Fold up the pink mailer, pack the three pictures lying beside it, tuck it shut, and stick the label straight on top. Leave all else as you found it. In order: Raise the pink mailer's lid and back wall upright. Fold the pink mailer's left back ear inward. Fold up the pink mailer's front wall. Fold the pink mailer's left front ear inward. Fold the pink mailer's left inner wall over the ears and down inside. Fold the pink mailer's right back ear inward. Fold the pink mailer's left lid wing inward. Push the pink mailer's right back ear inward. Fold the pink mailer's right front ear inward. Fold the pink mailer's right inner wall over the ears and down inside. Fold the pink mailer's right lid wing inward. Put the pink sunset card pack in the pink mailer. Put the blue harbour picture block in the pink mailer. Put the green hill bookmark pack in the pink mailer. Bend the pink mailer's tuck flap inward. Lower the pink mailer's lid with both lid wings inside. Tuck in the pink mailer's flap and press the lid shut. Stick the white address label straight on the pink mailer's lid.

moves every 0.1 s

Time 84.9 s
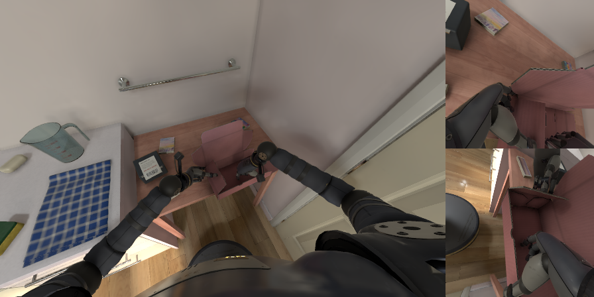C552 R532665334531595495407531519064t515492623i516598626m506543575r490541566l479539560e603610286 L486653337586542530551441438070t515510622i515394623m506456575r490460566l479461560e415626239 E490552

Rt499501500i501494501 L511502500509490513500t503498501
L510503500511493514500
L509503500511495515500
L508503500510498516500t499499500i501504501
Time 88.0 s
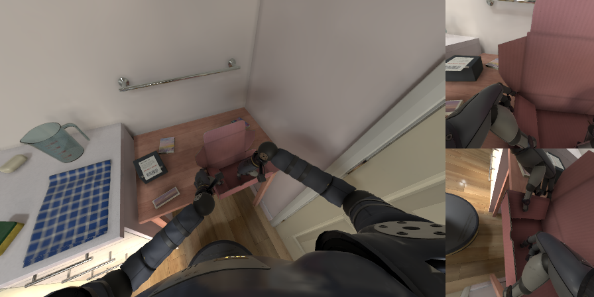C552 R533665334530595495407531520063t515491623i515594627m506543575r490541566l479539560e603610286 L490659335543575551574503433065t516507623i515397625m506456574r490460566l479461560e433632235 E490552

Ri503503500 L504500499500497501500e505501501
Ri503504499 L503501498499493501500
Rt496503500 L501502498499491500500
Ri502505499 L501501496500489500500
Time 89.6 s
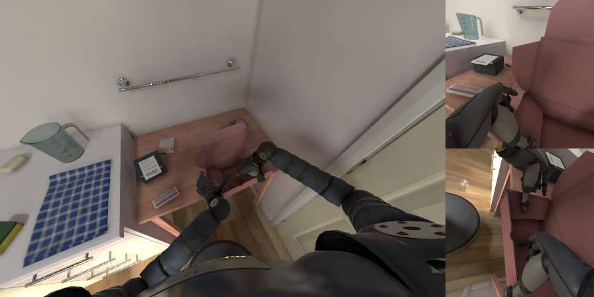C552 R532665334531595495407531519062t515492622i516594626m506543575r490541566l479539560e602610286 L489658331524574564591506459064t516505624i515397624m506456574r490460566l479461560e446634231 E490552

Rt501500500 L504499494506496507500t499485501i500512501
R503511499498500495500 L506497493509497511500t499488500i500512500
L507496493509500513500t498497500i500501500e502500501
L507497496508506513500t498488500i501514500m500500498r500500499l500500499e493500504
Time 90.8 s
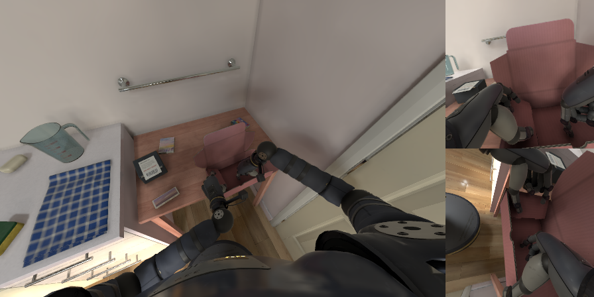C552 R532665334531595494407532519062t516491622i516594626m506543575r490541566l479539560e602610287 L497656328519579558562536430040t517492625i515418625m506457574r490460566l479461559e439633235 E490552

L505503504486511502500t495507499e492497514
L503504502484509499500t495504499e495498512
Rt501500500 L503505501483507498500t495501499e497498512
L503505502483507498500t495499499
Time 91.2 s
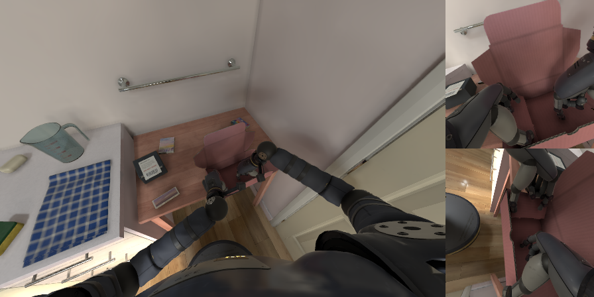C552 R532665334531595494407532519062t517492622i516594626m506543575r490541566l479539560e602610287 L499657327526590535551518416043t516496624i515418625m506457574r490460566l479461560e436632240 E490552

L502504502483507498500t495498500
Rt500499501 L501502502484508500500t496498500
Rt498497501 L501500502484508503500t496498500
Rt498497501 L500499503484509505500t496498500
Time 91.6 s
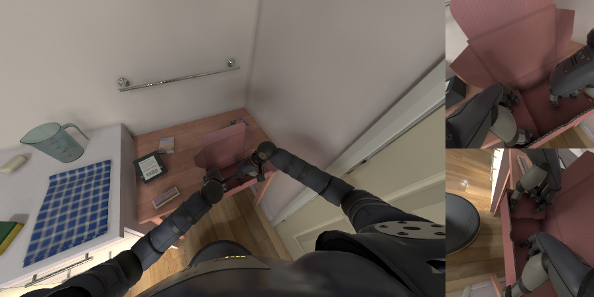C552 R532665334531595494407532519064t517489623i516594626m506543575r490541566l479539560e602610287 L500658327529595509541496409040t515492624i515418625m506457574r490460566l479461560e437630248 E490552

Rt498498500 L500498504485509506500t496498500
Rt498501500 L499498504485509506500t500497501i500503500
L500498503485509506500t503492501i500508500m500500498r500500499l500500499
L500498503485509506500t504488500i501513499m500500497r500500497l501500497
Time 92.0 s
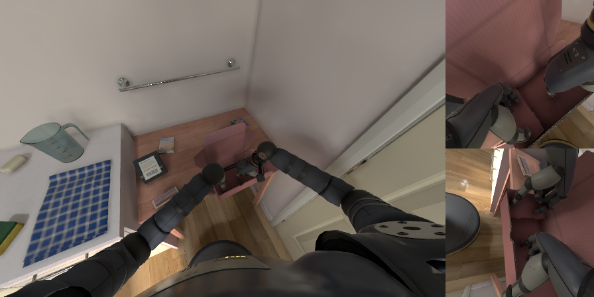C552 R532665334531595494407532519067t516487622i516594626m506543575r490541566l479539560e602610287 L500657326520596483529477407036t513489624i515419625m506457574r490460566l479461559e440627259 E490552

Rt498502500 L500498503485509506500t502500500i499499500m500500499r500500499l500500499
Rt498502500 L500499503485509505500i499494500m500500502r500500501l500500501e504485529
Rt498503500 L500499503486510505500i499490501e497481532
Rt499503501i501505499 L498500504489513505500i499491500e493481529
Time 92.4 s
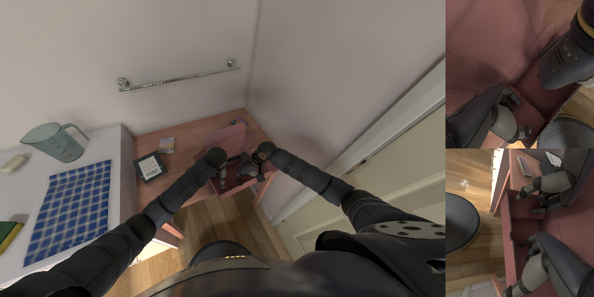C552 R532665334531595495407532519065t515489622i515594626m506543575r490541566l479539560e602610287 L500655326508591460518459411034t515488624i515421625m506457574r490460566l478461559e441621271 E490552

Rt499503501 L497501504492515503500i499492500e490482524
Rt499504501 L497502503495516502500e486483521
L496502503496517501500i499495500
Ri501504500 L496503503497518501500
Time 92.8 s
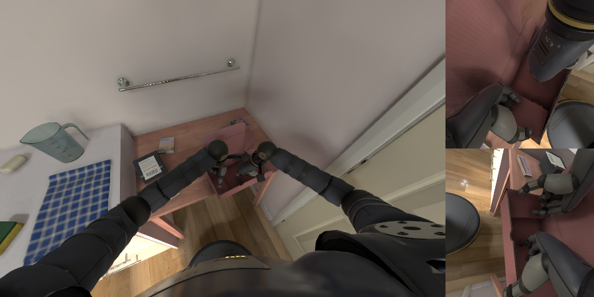C552 R532664334531595495407532519063t516491623i516595626m506543575r490541566l479539560e602610287 L498655326494587451497451413037t515489624i515416625m506457574r490460566l478461560e437613280 E490552

Rt499501500 L497503502497518501500
Ri501503500 L497502502496518501500
L497502502497518500500i500498500
Ri500504499 L497503502497518500500i500499500
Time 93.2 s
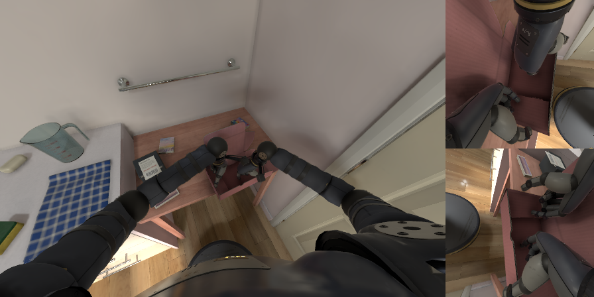C552 R532664334531595495407532519063t516491623i516594627m506543575r490541566l479539560e602610287 L496655326479585451474447419038t515489624i514415625m506457574r490460566l478461560e436611283 E490552

Rt498501500i500505499 L497503501499517501500i501500500e495493506
L498503500503516500500i500501500
Ri500506498 L497503498507515499500
Ri500507498 L498504497510514498500i500502500
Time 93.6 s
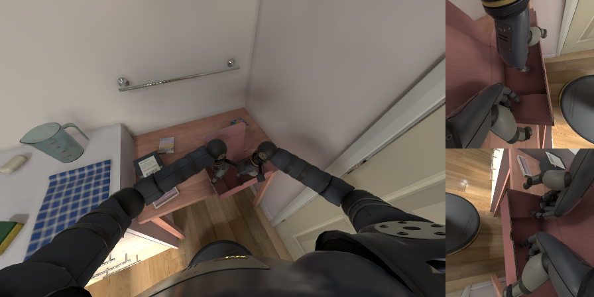C552 R532665334531595494407532519062t516492623i516594626m506543575r490541566l479539560e602610287 L495655326467587462454451426038t515489624i514414625m506457574r490460566l478461560e432609284 E490552

L498504497512513498500i501503500
L497504497512513497500i501503500
L497504497511514497500i501504500
Ri501507499 L498504497511514498500e485506486
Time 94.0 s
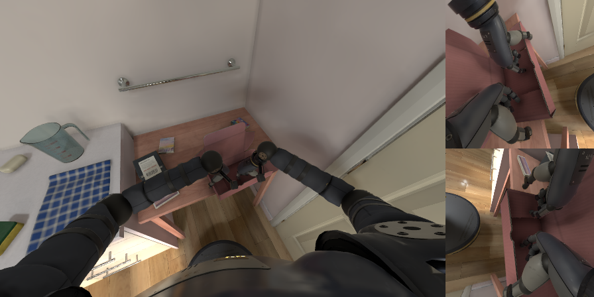C552 R532665334531595494407532519063t516492623i515595626m506543575r490541566l479539560e602610287 L494657325465593487437466430038t515489624i515416625m506457574r490460566l478461560e424610279 E490552

L498504497511513498500i501504500
Ri501506499 L497505497511513498500
L496505498511514498500i501504501
Ri500507498 L495506498509514500500
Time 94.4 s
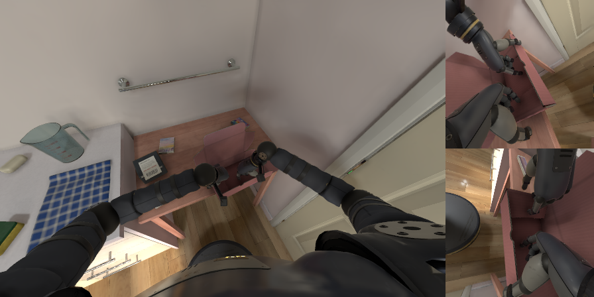C552 R532665334531595494407532519063t516492623i516595626m506543575r490541566l479539560e602610287 L493658324467594511423480439037t515489624i515417625m506457574r490460566l478461560e416612273 E490552

L495507498505513503500
Ri500508498 L495507500500511505500
L495506501497508506500i501505500
hold
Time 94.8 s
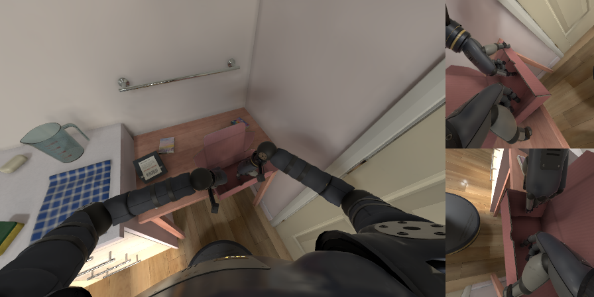C552 R532665334531595494407532519063t516492623i515595626m506543575r490541566l479539560e602610286 L491660324464591520415477452037t515489624i515416626m506457574r490460566l478461560e413610274 E490552

Li501505499
hold
Li501505499
hold
Ri501507499 Li501506500
hold
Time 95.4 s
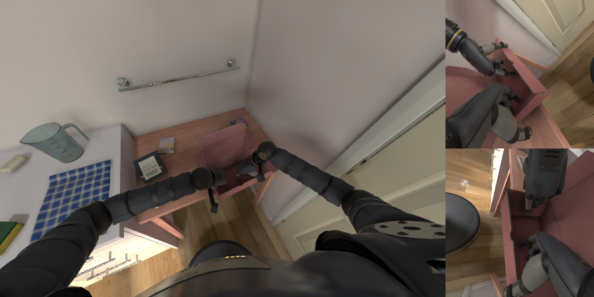C552 R532665334531595494407532519063t516492623i516595626m506543575r490541566l479539560e602610286 L490660324464591520415476453037t515489624i515417625m506457574r490460566l478461560e413610274 E490552

Lt500499500i501505500
R503511499498499495500 L500502501t501496500i501502500
R503511500498498495500i500508498 L500503501t500496500i500501500
R503511500498497496500 L500504501t500496500
R503511500498496496500i500509498 L501505501t500496500
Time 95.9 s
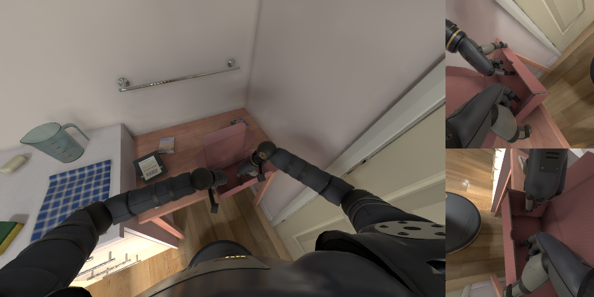C552 R532665334531595495407532517063t516492623i515595626m506543575r490541566l479539560e602610287 L491661324464591520415476453034t515485624i514416625m506457574r490460566l478461560e414610274 E490552

R503511501i501509497 L501505501498500501500
L501505501t500497500
Ri502511496 L501505502t500497500
Rt496501500i502513496 L500505502t500497500
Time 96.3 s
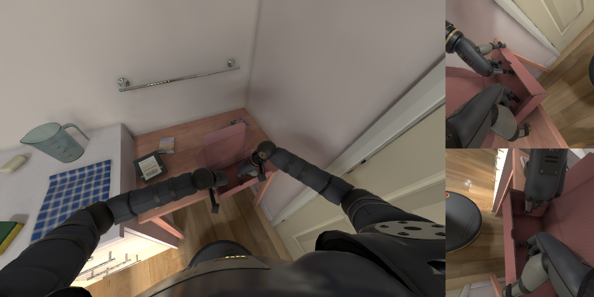C552 R533665334532595495407532515062t518492623i515595627m506543575r490541566l479539560e602609287 L491662324463591519415475454030t515482624i514417625m506457574r490460566l478461560e414610274 E490552

Rt495501500i502515495 L500505502t500497500
Rt495501499i502517494 L500505502499500501500t500497500
Ri502519493 L500505502t500497500
Rt494501499i502520492 L500505502t500497500
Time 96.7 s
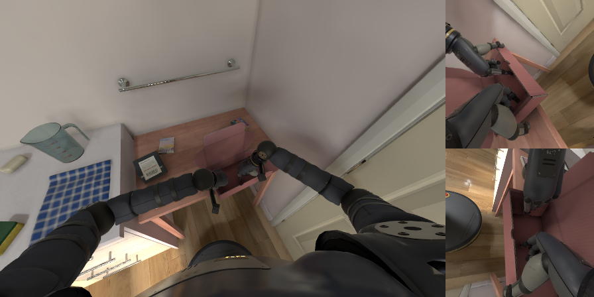C552 R533665335532595496407532516062t516492623i515596627m506543575r490541566l479539560e602609287 L491663324463591520415475454026t515478624i514417625m506457574r490460566l478461560e415611274 E490552

Rt496501500i502522491 L500505501t500496500
Ri502522491 L500505502499500501500
Ri502521491 L499504502t500496500
L499502502t500497500
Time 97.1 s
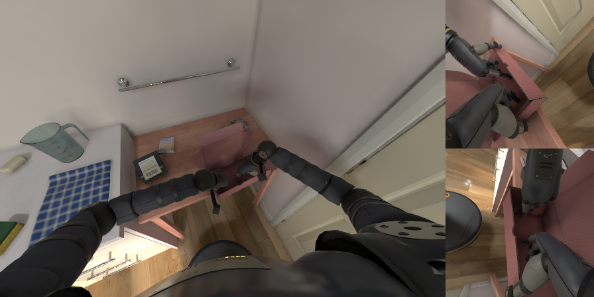C552 R533665335532595496406532515068t512493623i516610622m506543575r490541566l479539560e602609287 L491664323462591519415474454023t515475625i514417625m506457574r490460566l478461560e415611274 E490552

Rt502497501i501511494 Lt500496500
Rt503496501i501506497 Lt501490498i502511500m500500499
Rt503495500i501503498 Lt503472490i504529495m500500497r500500497l501500498
Ri501501500 Lt505458480i506543487
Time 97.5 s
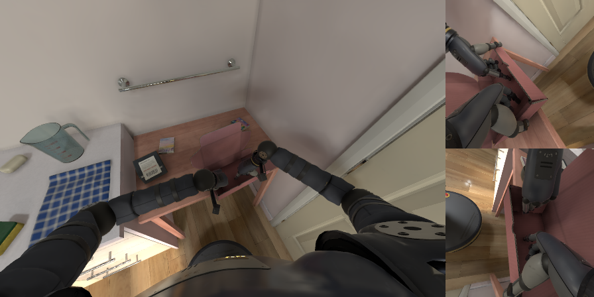C552 R533665335532595495406532515076t515488623i516615620m506543575r490541566l479539560e602609287 L491664323462591519415474454017t515473624i515425625m506457573r490460565l478461559e415611274 E490552

Rt501499500i501499501 Lt505457478i505538486m500500497r500500497l501499497
Ri501498501 Lt506454475i504529487m500500497r500500497l501500497
Ri501496502 Lm500500497r500500497
Ri502496502 Li504524489m500500497r500500497l500500498
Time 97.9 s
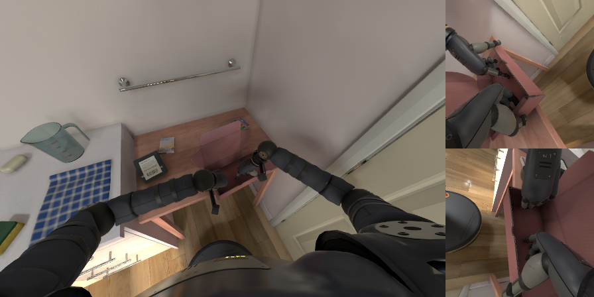C552 R533665335531595496406532515075t516487623i514611621m506543575r490541566l479539560e602609287 L490664323461590519415473454000t516463622i519445621m506456570r490460561l479461556e415611274 E490552

Rt500501500i503497501 Li501518491m500500497r500500497l500500498
Ri503496502 Lt507460476l500500498
R503510498i503495502 L506500503m500500497r500499497l500499498
Rt499503501i503494503 Lm500500497l500499498
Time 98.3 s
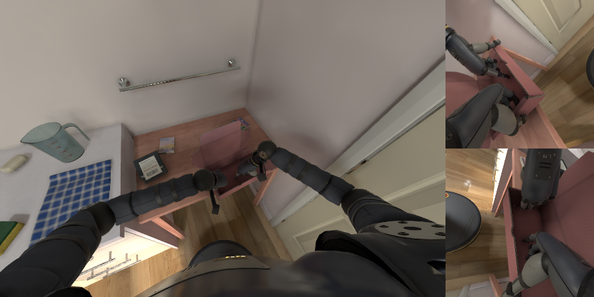C552 R533665335531595496406531515077t516485622i514611621m506543575r490541566l479539560e603609287 L490664323461590518416473454000t516463622i520444621m506455569r490460558l479460553e416611274 E490552

Ri503493503 Lm500500497
Rt499505502i504492504 Lm500500497r500499499l500499499
Ri504491504 Lt507460476m500500497l500499499
Rt499505502i504490504 Lr499499499
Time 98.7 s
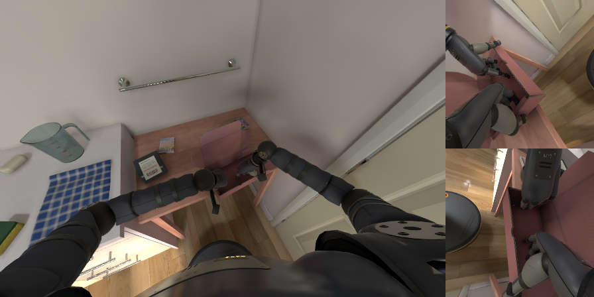C552 R533665335531595496406531516075t515487623i514609622m506543575r490541566l479539560e602609287 L491664323461590518416473454000t517463622i520444621m506453566r490459557l478459552e416611274 E490552

Lr499499499
Ri504490503 Lm500501498r499498499
Ri504490504
Rt500504501i504489504
